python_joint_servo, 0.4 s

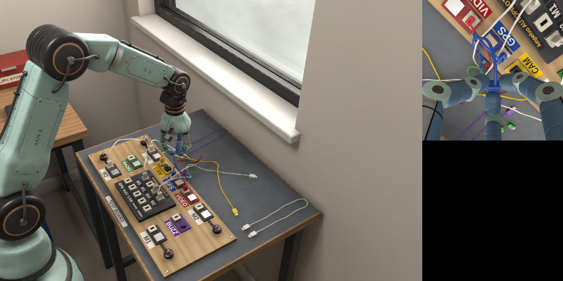R joints 10 17 101 1 54 -98, 453 -87 140, -2 -1 -100, 6 100 -1, 12, tips 0 -12 146, 12 9 146, -12 8 145. Torso joints 228. Base. Camera -279 -744 934, 64 46 -61, 58 -81 0
arm.servo_j([0.182, 0.293, 1.757, 0.025, 0.938, -1.703])
arm.gripper.move(0.012)
arm.move_thumb(0.000, -0.012, 0.146)
arm.move_index(0.012, 0.009, 0.146)
arm.move_middle(-0.012, 0.008, 0.145)
torso.move(0.228)
base.move(0.000, 0.000, 0.000)

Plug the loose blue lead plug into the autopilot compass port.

arm.servo_j([0.052, 0.247, 1.865, -0.108, 0.932, -1.942])
arm.gripper.move(0.000)
arm.move_thumb(0.000, -0.002, 0.141)
arm.move_index(0.000, 0.000, 0.139)
arm.move_middle(-0.002, 0.002, 0.140)
